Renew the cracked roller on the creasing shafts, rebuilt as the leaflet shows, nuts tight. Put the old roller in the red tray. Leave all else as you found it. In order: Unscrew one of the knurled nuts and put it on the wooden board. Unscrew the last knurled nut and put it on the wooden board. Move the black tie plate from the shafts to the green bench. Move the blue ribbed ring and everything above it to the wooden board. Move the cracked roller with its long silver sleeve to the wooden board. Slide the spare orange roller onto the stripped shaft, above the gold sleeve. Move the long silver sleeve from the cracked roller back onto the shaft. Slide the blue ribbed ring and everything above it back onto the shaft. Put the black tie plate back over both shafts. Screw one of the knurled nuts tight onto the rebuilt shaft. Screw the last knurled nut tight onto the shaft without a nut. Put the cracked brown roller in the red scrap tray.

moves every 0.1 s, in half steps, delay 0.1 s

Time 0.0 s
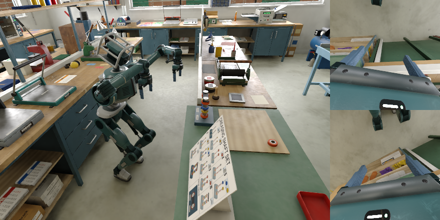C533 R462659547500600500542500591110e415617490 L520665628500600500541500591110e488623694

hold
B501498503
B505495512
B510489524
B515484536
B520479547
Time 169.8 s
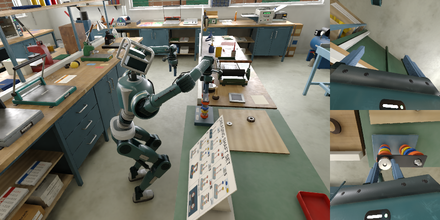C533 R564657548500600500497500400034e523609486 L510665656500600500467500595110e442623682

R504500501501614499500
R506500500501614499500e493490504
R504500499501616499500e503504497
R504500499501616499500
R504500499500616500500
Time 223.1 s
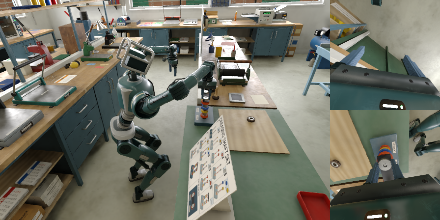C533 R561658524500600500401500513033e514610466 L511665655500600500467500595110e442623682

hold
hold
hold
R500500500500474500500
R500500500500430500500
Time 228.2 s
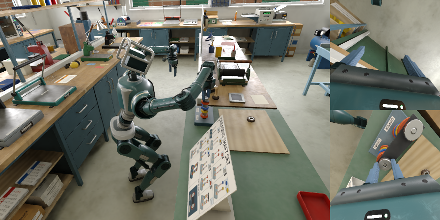C533 R561658524500600500583500556034e522624463 L511665656500600500467500595110e442623682

R501500499500616500500e492484500
R500500500500616500500
R500500500500616500500
R500500500500614500500e490484501
R500500500500614500500
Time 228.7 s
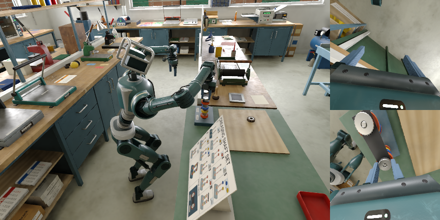C533 R561658524500600500589500455034e520621463 L511665655500600500467500595110e442623682

R500500500501616501500
R499500499501616501500e489482503
R500500500501614501500
R500500500501614501500
R500500500500616500500e487482504
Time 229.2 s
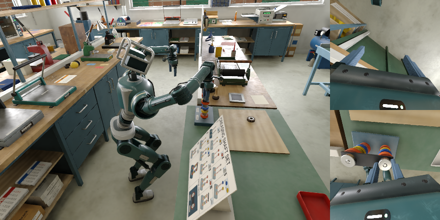C533 R561658524500600500507500400034e518616464 L511665656500600500467500595110e442623682

R500500500500616500500
R500500500500616500500
R500500500501616499500e496494499
R500500500501616499500
R500500500501614501500e500502497
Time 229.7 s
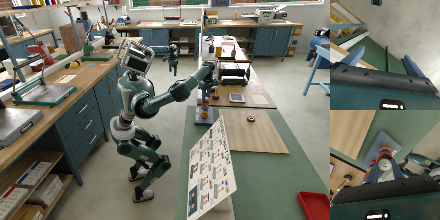C533 R561658524500600500417500445034e515612465 L511665655500600500468500595110e442623682

R500500500500614500500
R500500500500590500500
R500500500500546500500
hold
R500500500500502500500
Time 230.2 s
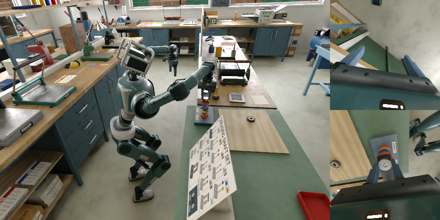C533 R561658524500600500401500513034e514611466 L511665655500600500467500595110e442623682

hold
hold
R500500500500500500512
hold
hold
hold
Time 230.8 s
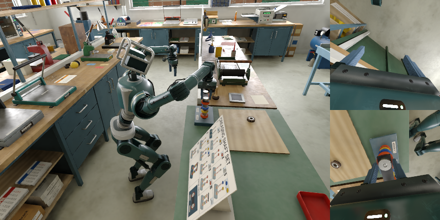C533 R561658524500600500401500514045e514611466 L511665655500600500467500595110e442623682

R500500500500474500500
R500500500500430500500
R500500500500400500500
R501500499500388500500
R500500500500386500500
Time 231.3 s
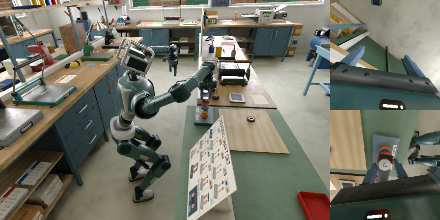C533 R561658524500600500404500472046e516614465 L511665655500600500467500595110e442623682

R500500500500386500500e507514496
R500500500500386500500
R500500500499386499500
R500502500500386500500
R500500500500386500500e507514496
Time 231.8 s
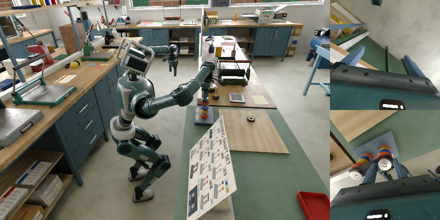C533 R561658524500600500475500403046e519619464 L511665655500600500467500595110e442623682

R500500500500386500500
R500500500500386500500
R500500500500386500500e506512497
R500500500501386499500
R499500501500386500500
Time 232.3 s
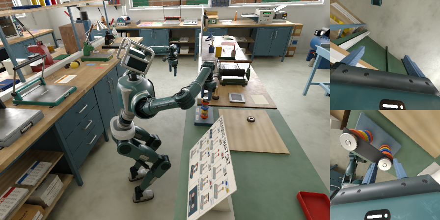C533 R561658524500600500571500429046e521622463 L511665655500600500467500595110e442623682

R500502500500388500500
R501500499500388500500e506510500
R500500500500386500500
R500500500499386499500
R500500500500386500500e504508501
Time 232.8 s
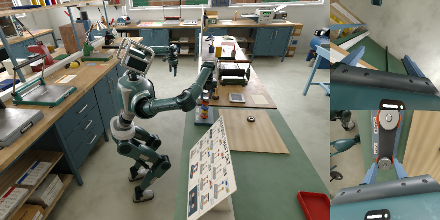C533 R561658524500600500597500524046e523626463 L511665655500600500467500595110e442623682

R500500500500386500500
R500500500500386500500
R500500500500386500500e499498499
R500500500500386500500
R499498501500386500500e500502500
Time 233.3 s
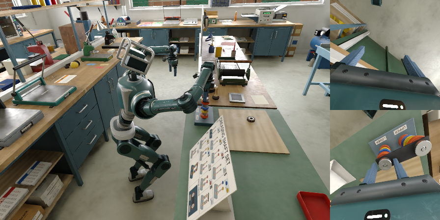C533 R561659524500600500528500596046e524628463 L511665655500600500467500595110e442623682

R500502500500386500500
R500500500500410500500
R500500500499454499500
hold
R500500500500500500500
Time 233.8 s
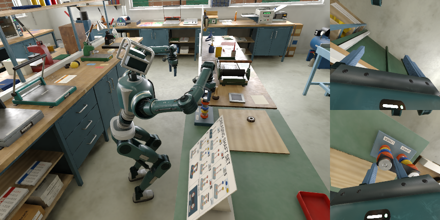C533 R561658524500600500449500586046e525630464 L511665655500600500467500595110e442623682

hold
R500500500500502500476
R500500500500500500500
hold
hold
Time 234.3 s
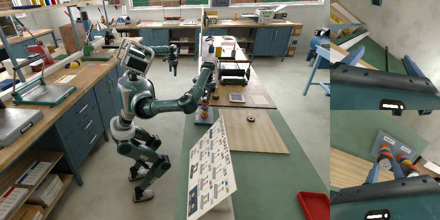C533 R561658524500600500449500586035e525630464 L511665655500600500467500595110e442623682

R500500500500526500500
R500500500500570500500e493486499
R500500500500600500500
R500500500500612500500
R500500500501614501500
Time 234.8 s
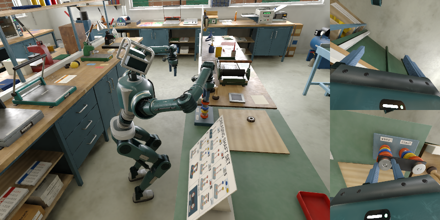C533 R561658524500600500489500599034e524628463 L511665655500600500467500595110e442623682

R500500500500614500500e492488497
R500500500500614500500
R500500500500614500500
R501500499500614500500e490488496
R500500500500614500500
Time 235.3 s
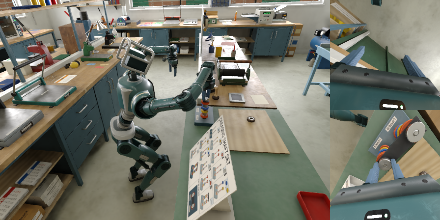C533 R561658524500600500580500561034e523625463 L511665655500600500467500595110e442623682

R500500500500614500500
R500500500500614500500e490484499
R500500500500614500500
R500500500500614500500
R500500500500614500500e489486500
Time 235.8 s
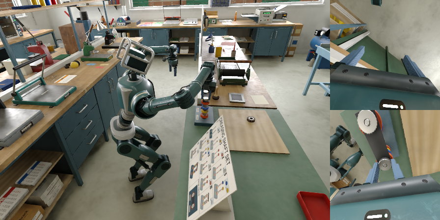C533 R561659524500600500593500463034e521621463 L511665656500600500467500595110e442623682

R500500500500614500500
R500500500500614500500
R500500500501614499500e489482500
R500500500500614500500
R500500500500614500500
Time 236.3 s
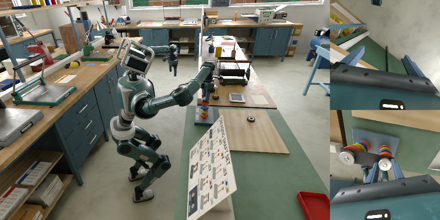C533 R561659524500600500515500401034e518617464 L511665655500600500468500595110e442623682

R500500500501614501500e486482503
R500500500501614501500
R500500500500614500500
R500500500500616500500e496494499
R500500500501592499500
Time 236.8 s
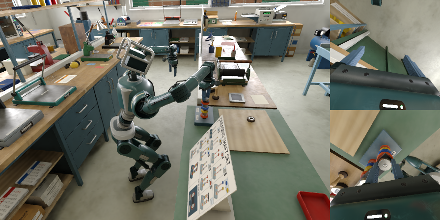C533 R561659524499600500424499435034e515613465 L511665655500600500467500595110e442623682

R501500499500546500500
R500500500500516500500
R500500500
hold
R500500500500528500500
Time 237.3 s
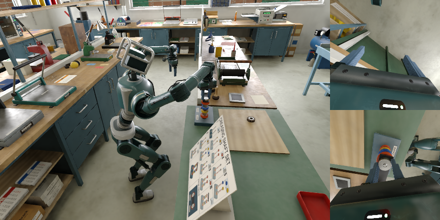C533 R561659524500600500404500471034e515612465 L511665655500600500467500595110e442623682

R500500500500572500500
R500500500500580500500
R500500500500546500500
hold
hold
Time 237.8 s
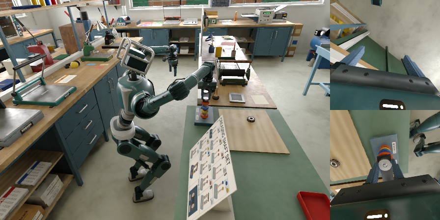C533 R561659524500600500401500512034e514610466 L511665655500600500467500595110e442623682

R500500500500522500500
R500500500500540500500
R500500500500532500500
hold
hold
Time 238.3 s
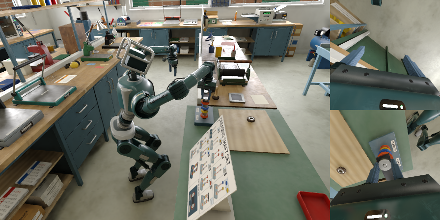C533 R561659524500600500404500529032e514610466 L511665655500600500467500595110e442623682

R500500500501506499517
hold
R500500500500504500500
hold
hold
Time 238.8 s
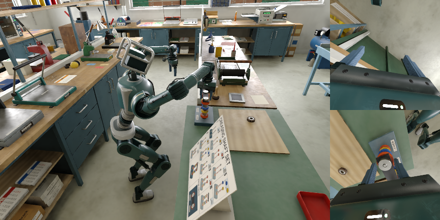C533 R561659524500600500405500532049e513610466 L511665655500600500467500595110e442623682

hold
R500482500
R501464499
R504456499497492500500
R513460496494480503523
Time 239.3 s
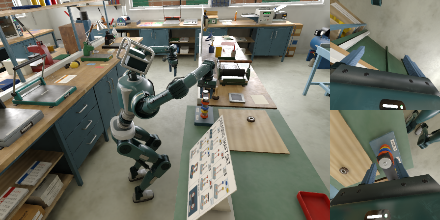C533 R561655524500600500405500532049e513609467 L511665655500600500467500595110e442623682

R538476487489462503500
R562492480482444501500
R579510480477434500500
R586522482477430497500e534510551
R589534485477430494500
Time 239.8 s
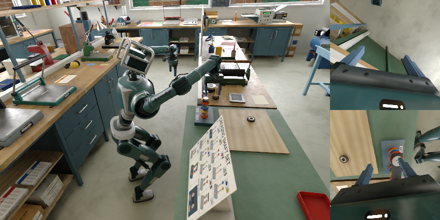C533 R573650521501599488400500494072e519608476 L511665655500600500467500595110e442623682

R588540489477430491500
R588546492480432489500
R588550495483434486500
R586554496484436484500e528542497
R585558500486438483500
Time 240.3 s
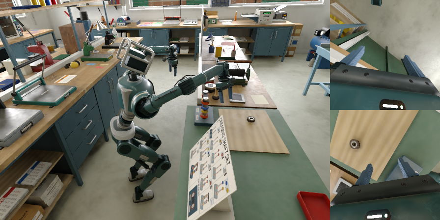C533 R595661518519595476422500437072e527614484 L511665655500600500467500595110e442623682

R585560500489440483500
R583558502490442482500
R582558500494442480500
R581558502496444482500
R575552502496448482500
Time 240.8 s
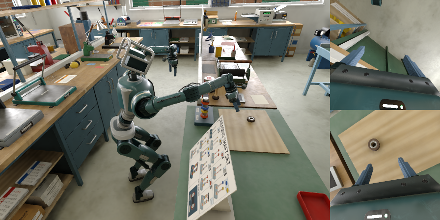C533 R617676518544588484466500406072e532626482 L511665656500600500467500595110e442623682

R568544500499452482500
R548530500501462484500
R528516500501474490500
R513506501
R504502501500496497500
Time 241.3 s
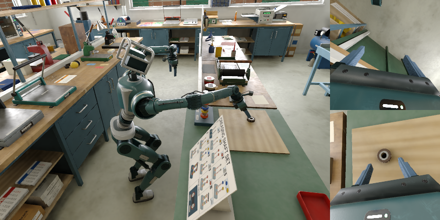C533 R631686518557582502503500400072e535635479 L511665655500600500467500595110e442623682

R501500501
hold
hold
R500500500
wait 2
R507510501
R516522501501500501500
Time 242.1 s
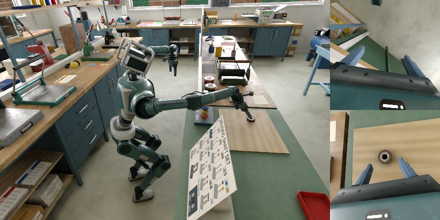C533 R632686518558581503505500400072e535636479 L511665655500600500467500595110e442623682

R525534503
R530540502
R528540503
R524534501
R518526501
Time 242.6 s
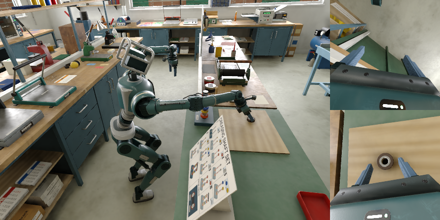C533 R638695519558582503505500400072e539642485 L511665655500600500467500595110e442623682

R514518500
hold
hold
hold
R500500500500500500467
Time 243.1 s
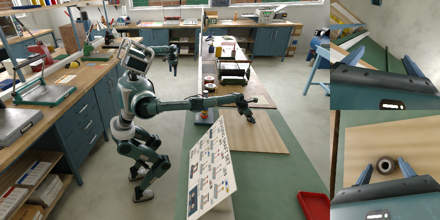C533 R641699519558582503505500400072e540645489 L511665655500600500467500595110e442623682

hold
hold
hold
hold
hold
